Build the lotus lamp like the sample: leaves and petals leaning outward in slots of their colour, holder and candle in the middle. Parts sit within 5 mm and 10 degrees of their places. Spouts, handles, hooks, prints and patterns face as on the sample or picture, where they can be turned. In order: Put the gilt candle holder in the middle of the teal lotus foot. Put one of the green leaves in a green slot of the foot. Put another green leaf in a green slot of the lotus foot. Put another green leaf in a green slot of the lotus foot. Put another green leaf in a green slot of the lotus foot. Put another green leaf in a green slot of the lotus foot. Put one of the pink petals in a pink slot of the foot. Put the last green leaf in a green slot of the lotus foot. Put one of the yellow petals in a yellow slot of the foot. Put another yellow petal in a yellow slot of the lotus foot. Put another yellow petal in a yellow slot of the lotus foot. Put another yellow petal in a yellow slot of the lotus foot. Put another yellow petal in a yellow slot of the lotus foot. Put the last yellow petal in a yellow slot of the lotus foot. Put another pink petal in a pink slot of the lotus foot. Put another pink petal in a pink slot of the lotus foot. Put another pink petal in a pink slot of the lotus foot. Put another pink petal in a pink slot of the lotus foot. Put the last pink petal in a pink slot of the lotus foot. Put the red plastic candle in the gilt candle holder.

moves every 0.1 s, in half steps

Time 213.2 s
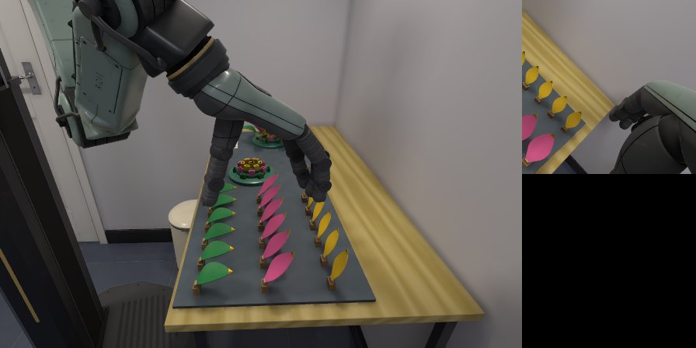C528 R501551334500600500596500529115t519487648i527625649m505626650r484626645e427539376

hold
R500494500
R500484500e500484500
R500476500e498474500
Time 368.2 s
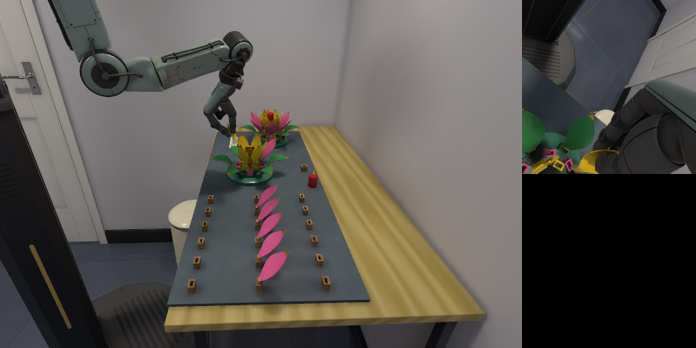C528 R474584480532592524405532506000t519547648i530563650m508564650r487552567e409529431

R518538502494486511500t502507498i500496498
R509528498494492507500
R501514496
hold
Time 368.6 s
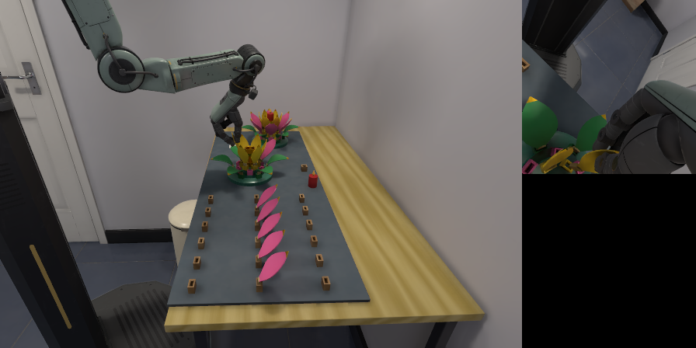C528 R477591480525594522403526498000t520547649i531562650m508564650r487551567e415528435

R500500500
hold
hold
R502504500
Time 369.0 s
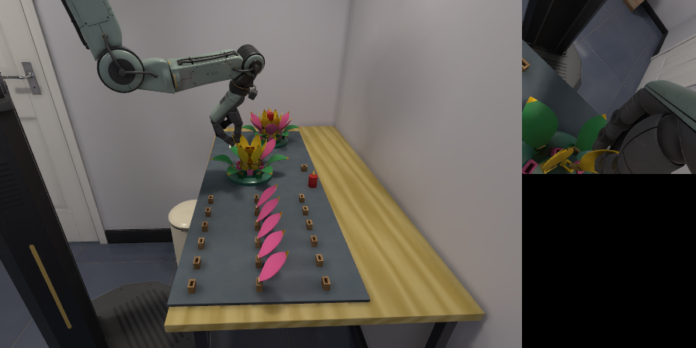C528 R477591480525594522404526498000t520547649i532562650m508564650r487552567e415528434

R502510500498498502500
R500514500
R500514500
R500514500
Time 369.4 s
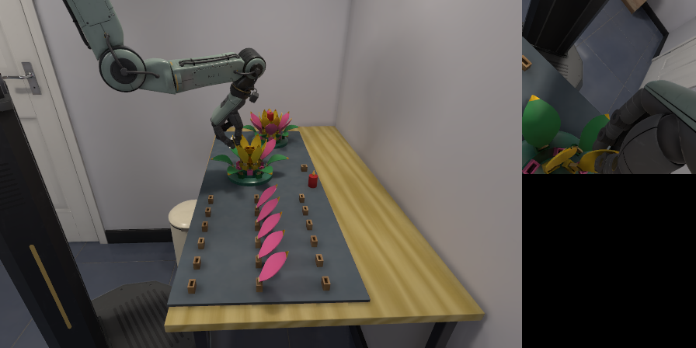C528 R477593480524595521403525497000t520547648i532562650m508564650r487552567e416528435

R500514500
R500512500
R500508500
R500504500
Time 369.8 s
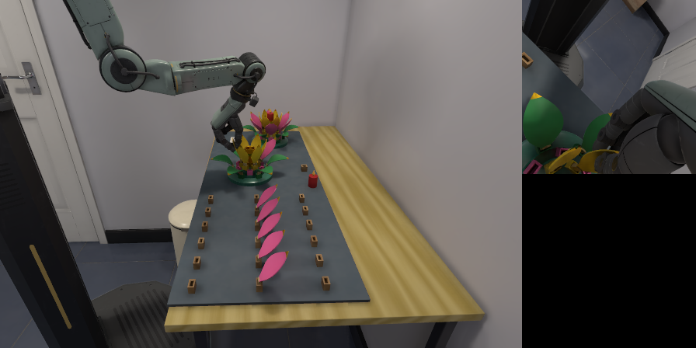C528 R477596480524595522403526497000t520547649i532562650m508564650r487552567e416528435

hold
hold
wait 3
R498500498
hold
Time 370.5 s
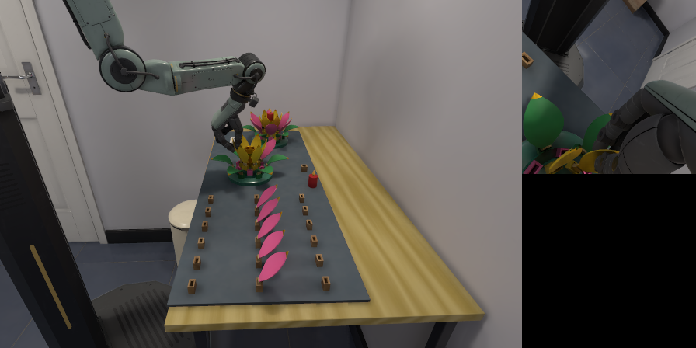C528 R477596480524595522403526497000t520547648i532562650m508564650r487551567e416528435

R500500500
hold
hold
R498500500t501504499i499498500m500498499
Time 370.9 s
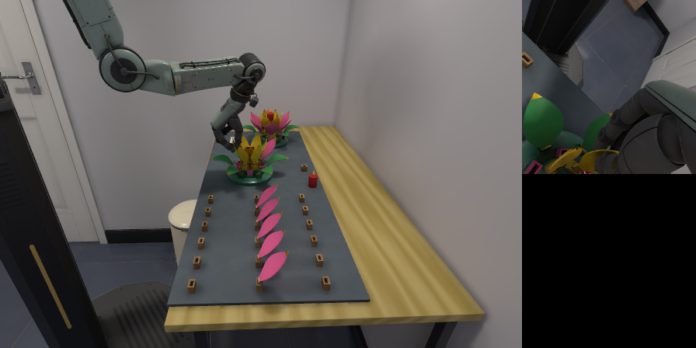C528 R477596480524595521403526497000t520547649i532563650m508564650r487551567e416528435

Rt499500500i500499500m500499500
Rt500499500i500500499m500501500
Ri500501499
Rt500499500i500502500m500502500
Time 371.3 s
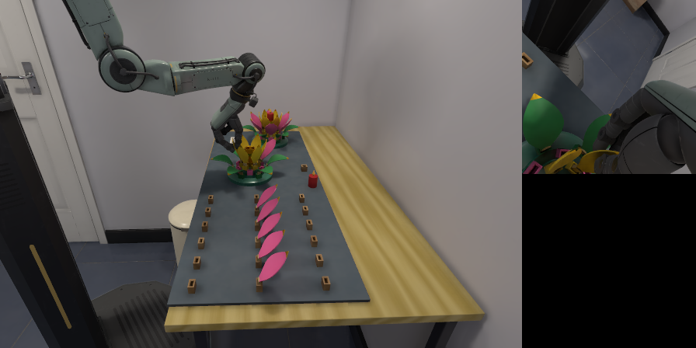C528 R477596480524595522403526497000t520545649i532564650m508565650r487552567e416528435

Ri500502500
Rt500495500i500505500m500505500r500500501
R498498500t500492500i500510500m500509500r500498506
R496486497500502498500t500491500i500510500m500510500r500497508
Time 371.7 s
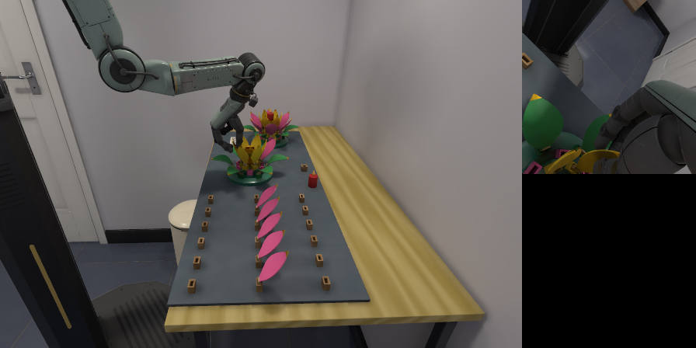C528 R476596480525595521403526497013t520539649i532571650m508572650r487550571e416528435

R493472494500506498500t500495500i499507500m500506500r500497508
R489464485501516496500r500499506
R489462475501528494500r500500504
R489464465502542492500
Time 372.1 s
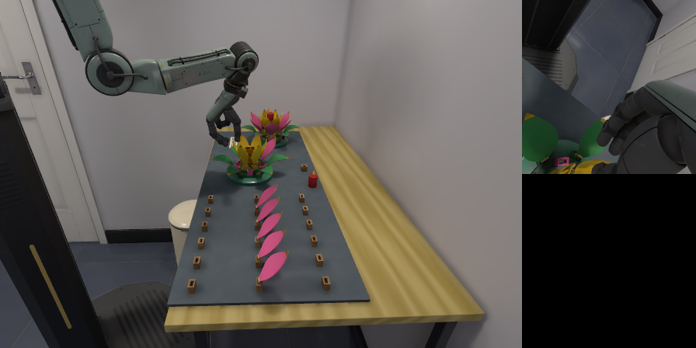C528 R475588476531593518405529513021t520536649i531576650m508576650r487548579e410529432

R492468458500552492500
R501478455497556493500r500500501
R513486456497556495500
R521492457495558495500
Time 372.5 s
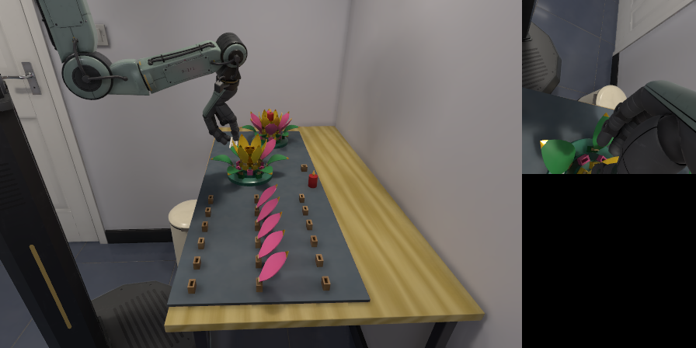C528 R476583465539592501420534550021t520536649i531576650m508576650r487548580e400530427

R525498458495558497500
R528500461495558497500
R528500463495558497500
R530504465495558497500
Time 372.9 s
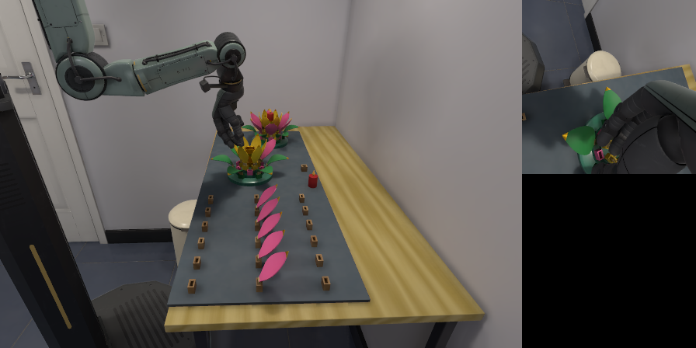C528 R482583455537591479450538578021t520536649i531576650m508576650r487548580e398530425

R533508470494558499500
R536510473492558498500
R538514475492558498500
R539516477494558501500
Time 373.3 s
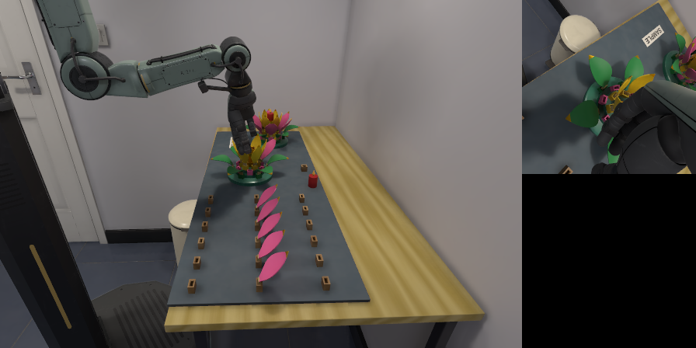C528 R489586448523589461489542590021t520536649i531576650m508576650r487548580e401530426

R539516477494558501500
R540516475492558500500
R540516475494558501500
R539516477495558503500
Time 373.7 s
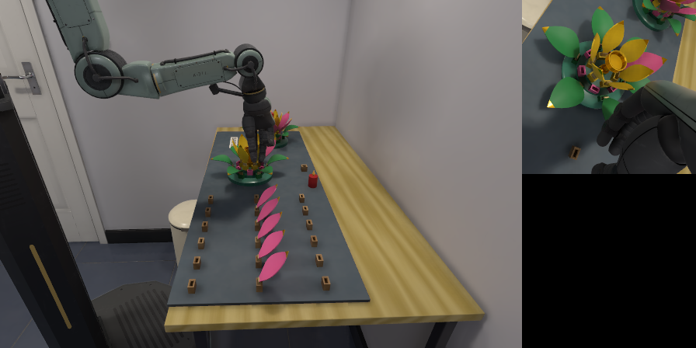C528 R497590443501587451528547584021t520536649i531576650m508576650r487548580e408529427

R540516475495558503500
R542516474493558503500
R540518473495558505500
R538518473497558505500
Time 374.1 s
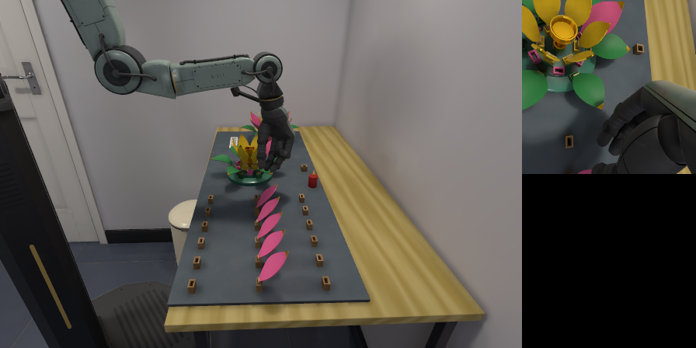C528 R505593437475585453559552562021t520536649i531576650m508576650r487548580e419527429

R539518471497558505500
R535518466497558505500
R530518463497558505500
R518522461499556506500
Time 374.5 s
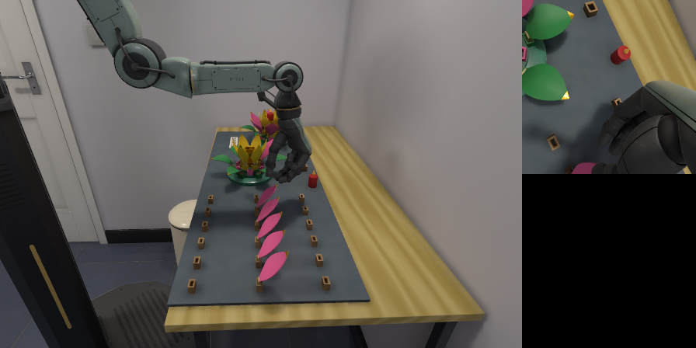C528 R511598430452582468577557529021t520536649i531576650m508576650r487548580e431524428

R507524456501552506500
R494528460501542504500
R486530467500532502500
R482530478500518502500
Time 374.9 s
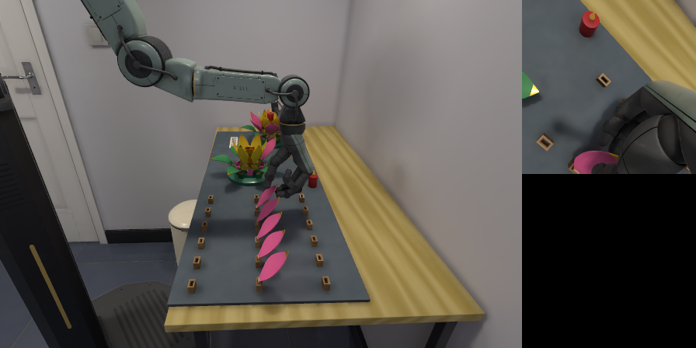C528 R509604422442580484580559506021t520536649i531576650m508576650r487548580e435522425

R482528490502506500500
R488518498
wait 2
Rt500501500m500499500
Rt500505500i500496500m500495500
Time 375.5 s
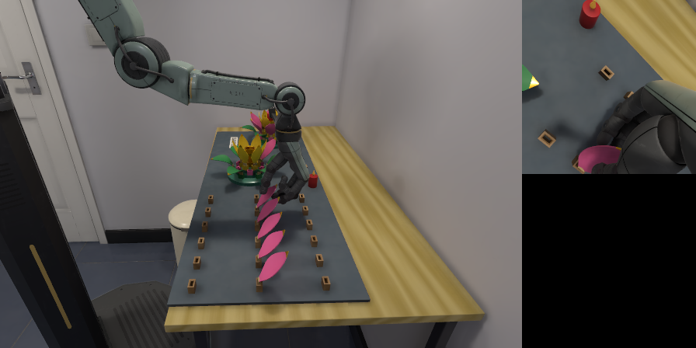C528 R507607422442580486580559506021t520536649i531576650m508576650r487548580e434523424

Rt500505500
Rt500505500i500496500m500495500
Rt500505500i500496500m500494500
Rt500505500i500496500
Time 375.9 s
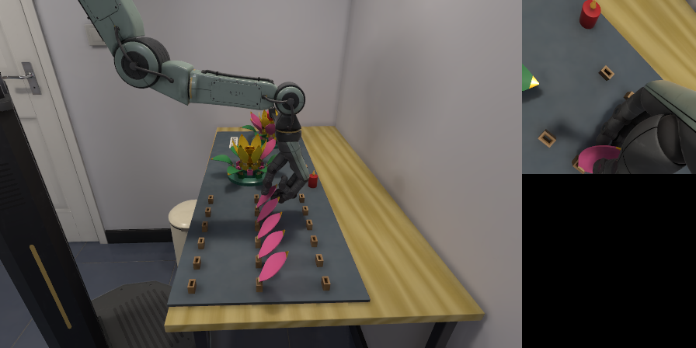C528 R507607422442580486580559506009t520542649i531571650m509569650r487548580e433523424

Rt500505500i500496500m500494500
Rt500505500i500495500m500495500
Rt500505500i500495500
R500486500t500500499i500495500m500499499
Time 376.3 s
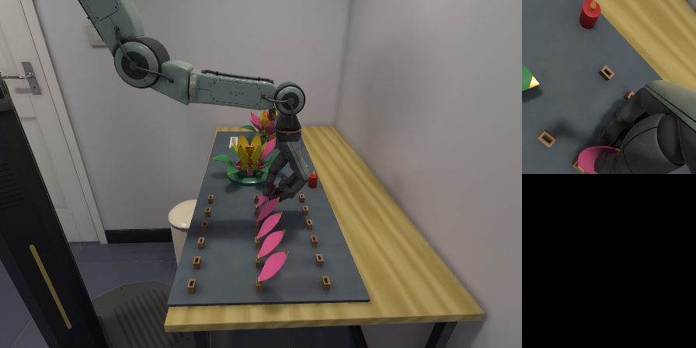C528 R507607422442580486580559506000t520547649i531565650m509564651r487548580e434523424

R500466500t500503498i500500499m499497498
R499454506500502500500t500508498i499499499m499495498r500500497
R499450514500504502500t500510497i499499499r500500496
R505448536500512502500
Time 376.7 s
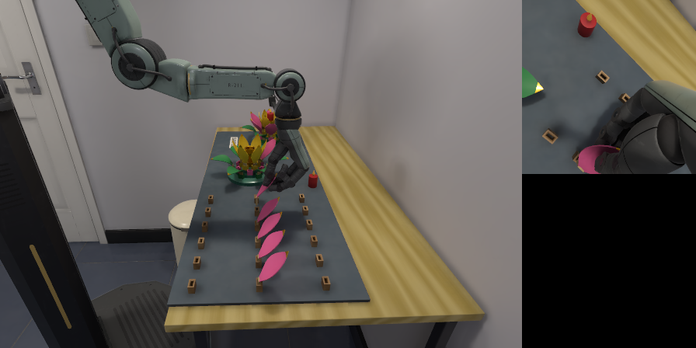C528 R507598423442580486580559505000t520548649i530566650m508563650r487548577e432524425

R512446562500520500500i499496499r500500496
R512450580502526500500t500507498m500495498
R512458590502530500500r500500497
R511470596500530500500r500501497
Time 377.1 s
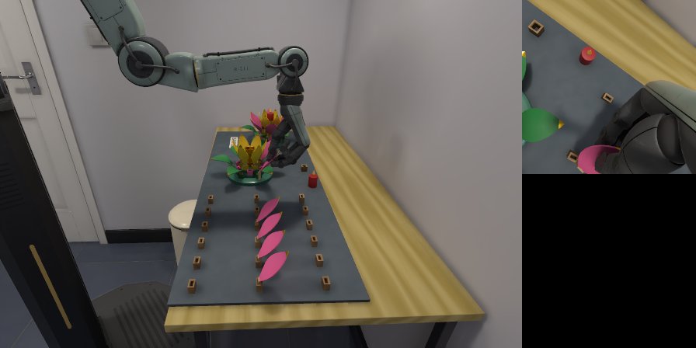C528 R510587440441580498580559490000t520547649i530565650m508563650r487548573e434523429

R509480598500532498500
R505500595501530496500i500498499m499496498r500501497
R500518590501528496500
R495530575503524496500r500501498
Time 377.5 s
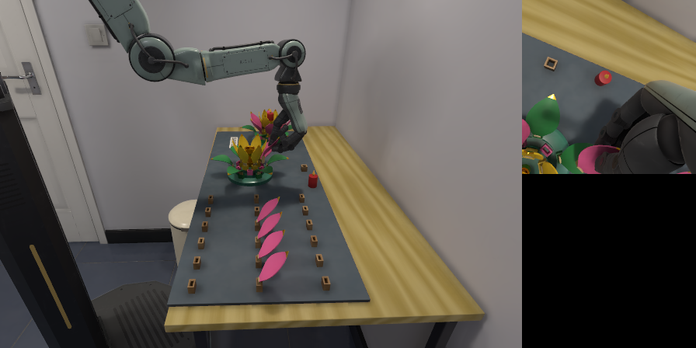C528 R511587461444582511577557472000t520547649i530565650m508563650r487550569e436521436

R492534558502518498500
R490534537502510500500r500502498
R492528519
R495516505500502498500t500506498
